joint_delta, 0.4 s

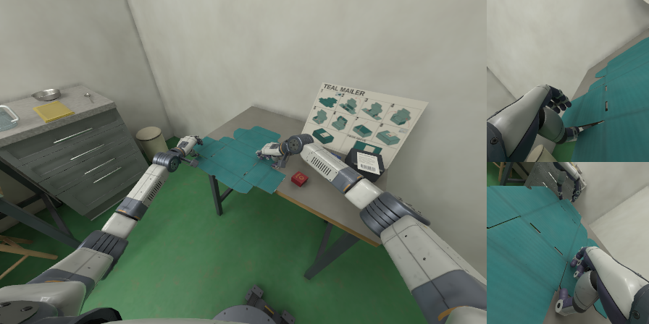R joints 61 20 -61 64 71 -50 -33, 702 -43 800, 21 2 -98, 47 88 12, 31, tips 17 15 107, 16 79 108, 6 44 75, -9 40 66, -21 39 60. L joints 29 31 -19 79 34 -25 2, 740 304 825, 61 -10 -79, -78 13 -61, 43, tips 15 -18 125, 21 -75 125, 4 -76 125, -12 -76 122, -28 -78 109. Torso joints 624. Base. Head 6 44. Camera 130 9 1341, 72 8 -69, 11 -99 0

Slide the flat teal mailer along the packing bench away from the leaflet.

R532448487463478467539499t499500500i500500500m500500500r499500500l500500500 L464541524593516455522501t500501499i500500500m500500500r500499500l500499500 B500500500 E500500
